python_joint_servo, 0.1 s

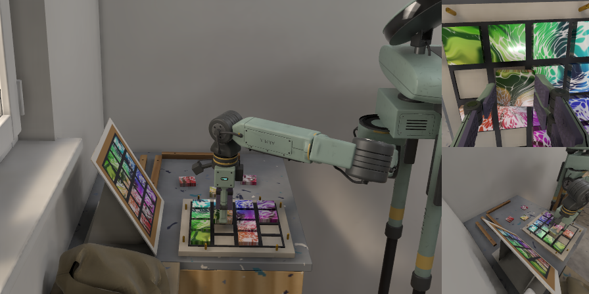R joints -76 110 84 108 65 87 -31, 660 129 72, 0 -8 -100, -5 -100 8, 49. Torso joints 543. Base. Camera 707 1609 847, -2 -93 -37, -100 1 3
arm.servo_j([-1.327, 1.916, 1.460, 1.890, 1.140, 1.521, -0.533])
arm.gripper.move(0.049)
torso.move(0.543)
base.move(0.000, 0.000, 0.000)

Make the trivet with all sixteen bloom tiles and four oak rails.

arm.servo_j([-1.342, 1.915, 1.470, 1.895, 1.145, 1.508, -0.569])
arm.gripper.move(0.040)
